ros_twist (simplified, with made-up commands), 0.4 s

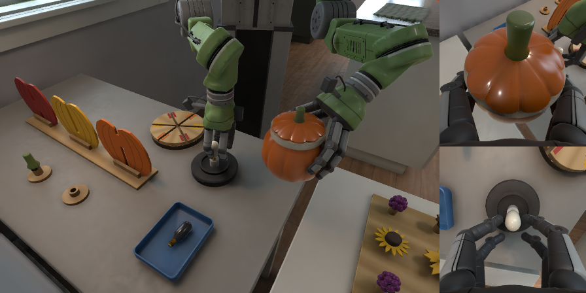R 428 -81 83, 0 0 -100, -98 18 0, 31, tips 18 -23 147, 18 24 146, -18 23 147, -18 -23 146. L 510 90 172, 29 -63 -72, -90 -43 0, 122, tips 19 70 147, 18 -68 147, -18 -67 147, -18 68 147. Base. Camera 923 -36 528, -75 -7 -66, -9 100 0

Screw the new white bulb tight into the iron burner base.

right_twist: {linear: {x: -0.032, y: -0.011, z: 0.000}, angular: {x: 0.00, y: -0.02, z: 2.08}}
right_gripper: {position: 0.031}
right_thumb: {thumb_x: 0.000, thumb_y: 0.000, thumb_z: 0.000}
right_index: {index_x: 0.000, index_y: 0.000, index_z: 0.000}
right_middle: {middle_x: 0.000, middle_y: 0.000, middle_z: 0.000}
right_ring: {ring_x: 0.000, ring_y: 0.000, ring_z: 0.000}
left_twist: {linear: {x: 0.000, y: 0.000, z: 0.000}, angular: {x: 0.00, y: 0.00, z: 0.00}}
left_gripper: {position: 0.107}
left_thumb: {thumb_x: 0.000, thumb_y: 0.000, thumb_z: 0.000}
left_index: {index_x: 0.000, index_y: 0.000, index_z: 0.000}
left_middle: {middle_x: 0.000, middle_y: 0.000, middle_z: 0.000}
left_ring: {ring_x: 0.000, ring_y: 0.002, ring_z: 0.000}
cmd_vel: {linear: {x: 0.000, y: 0.000}, angular: {z: 0.000}}
